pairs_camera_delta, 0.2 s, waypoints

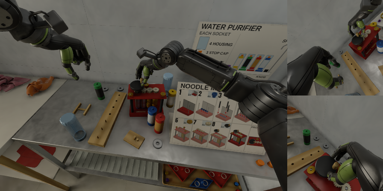R -14 -75 602, -32 73 61, -34 -68 65, 40, tips 15 19 124, 24 74 125, 6 75 125, -10 40 66, -22 39 59. L -204 -80 407, 1 71 70, -30 67 -68, 26, tips 15 -19 124, 15 -75 126, 6 -44 74, -10 -40 66, -21 -39 60. Base. Head 8 44. Camera 1405, 0 -72 -70

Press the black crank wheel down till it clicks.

R: position x=-2 y=+1 z=-1 rotation rx=+2.2 ry=-3.9 rz=-7.9 grip=+1 thumb thumb_x=+0 thumb_y=+0 thumb_z=+0 index index_x=+0 index_y=+0 index_z=-1 middle middle_x=+0 middle_y=+1 middle_z=+0 ring ring_x=+0 ring_y=+0 ring_z=+0 little little_x=+1 little_y=+0 little_z=-1 | L: position x=+0 y=+0 z=+0 rotation rx=-0.2 ry=+0.2 rz=-0.3 grip=+1 thumb thumb_x=+0 thumb_y=+0 thumb_z=+0 index index_x=+0 index_y=+0 index_z=+0 middle middle_x=+0 middle_y=+0 middle_z=+0 ring ring_x=+0 ring_y=+0 ring_z=+0 little little_x=+0 little_y=+0 little_z=-1 | base forward=+0 left=+0 turn_left=+0.0 | head pan=-0.3 tilt=+0.0
